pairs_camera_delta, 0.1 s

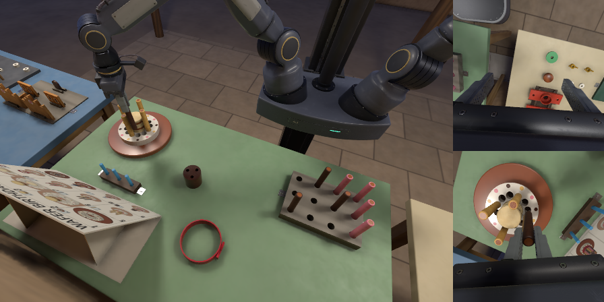R -324 -145 710, -3 62 78, 19 77 -61, 17. L 706 33 505, -3 62 78, 96 24 -16, 110. Base. Camera 659, 3 -62 -78

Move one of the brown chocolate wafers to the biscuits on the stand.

R: position x=-1 y=+16 z=+24 rotation rx=-0.1 ry=-0.2 rz=+0.2 grip=-2 | L: position x=+0 y=+0 z=+0 rotation rx=-0.1 ry=+0.0 rz=+0.0 | base forward=+0 left=+0 turn_left=+0.0
